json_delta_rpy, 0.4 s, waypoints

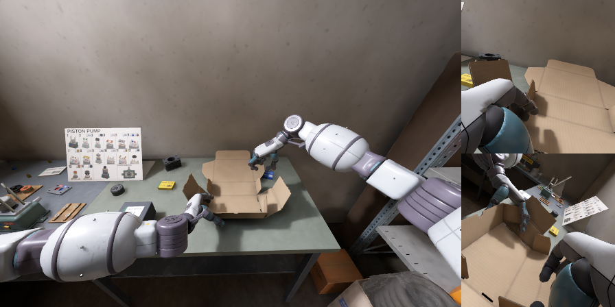R 802 -149 146, -1 6 -100, -4 100 7, 20, tips 24 29 133, 25 85 135, 8 54 93. L 637 66 64, 35 -58 -73, -89 -45 -7, 112, tips 21 8 153, 30 -124 155, 6 -124 155. Base. Head 0 33. Camera 214 0 622, 84 0 -54, 0 -100 0

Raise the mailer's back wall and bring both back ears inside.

{"right": {"position": {"x": 2.5, "y": 2.1, "z": -94.1}, "thumb": {"thumb_x": 0.0, "thumb_y": 0.3, "thumb_z": 0.3}, "index": {"index_x": -0.1, "index_y": 1.8, "index_z": 0.3}, "middle": {"middle_x": 0.0, "middle_y": 0.0, "middle_z": 0.8}}, "left": {"position": {"x": 0.0, "y": -0.1, "z": 0.0}, "rotation": {"roll": 0.0, "pitch": -0.1, "yaw": 0.1}, "thumb": {"thumb_x": 0.0, "thumb_y": -0.1, "thumb_z": 0.0}, "index": {"index_x": -0.1, "index_y": 0.9, "index_z": 0.0}, "middle": {"middle_x": 0.0, "middle_y": -0.2, "middle_z": 0.0}}, "base": {"forward": -0.1, "left": 0.0, "turn_left": 0.0}}
